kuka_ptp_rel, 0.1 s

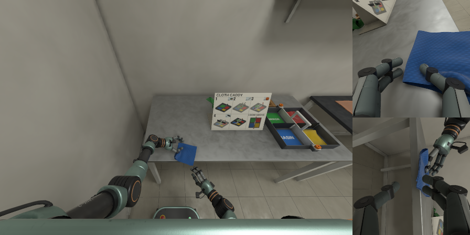R joints -28 0 78 119 -38 -126, 361 -112 799, 80 53 -27, 31 1 95, 42, tips 0 -31 146, 12 29 147, -12 29 147. L joints 21 -9 47 53 -60 -34, 546 -37 824, 23 -80 -56, -93 -1 -37, 31, tips 0 24 145, 12 -24 146, -12 -24 147. Torso joints 836. Base. Head 0 49. Camera 130 0 1595, 66 0 -75, 0 -100 0

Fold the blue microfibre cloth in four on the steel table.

L: PTP_REL {A1 -0.58, A2 -0.23, A3 0.76, A4 -0.36, A5 -0.05, A6 0.23}
L: GRIP(34.4)
